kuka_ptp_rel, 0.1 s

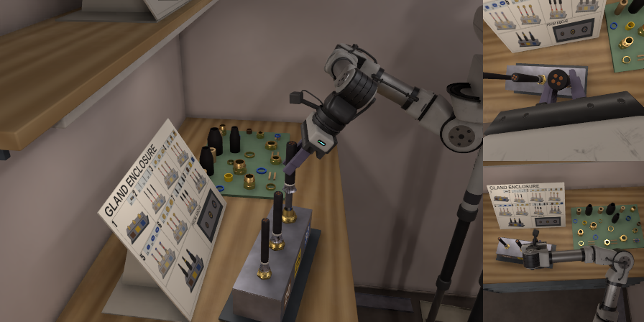R joints 18 111 -74 114 -99 95 87, 664 305 232, 56 9 -82, 17 -99 1, 23. Torso joints 628. Base. Camera 563 1127 708, 22 -84 -49, -97 -24 -1

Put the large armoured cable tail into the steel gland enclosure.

PTP_REL {A1 0.06, A2 -0.31, A3 -0.46, A4 0.37, A5 -0.42, A6 -0.29, A7 0.28}
GRIP(0.2)
